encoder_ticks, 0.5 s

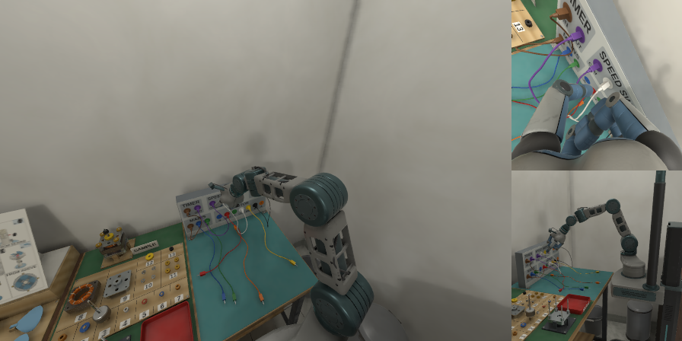R joints 67 -83 18 98 -2 24 88, 654 3 217, 60 20 -78, 32 -95 1, 21, tips 0 -22 158, -23 0 94, 0 18 157, 17 0 122. Torso joints 587. Base. Camera 22 126 762, 79 -35 -51, -41 -91 0
2813,1108,2254,3167,2027,2326,3048,21,0,-22,158,-23,0,94,0,18,157,17,0,122,587,0,0,2048

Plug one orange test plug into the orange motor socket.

2850,1235,2304,3052,1672,2539,2824,21,0,-22,158,-24,0,99,0,18,157,24,0,108,587,0,0,2048
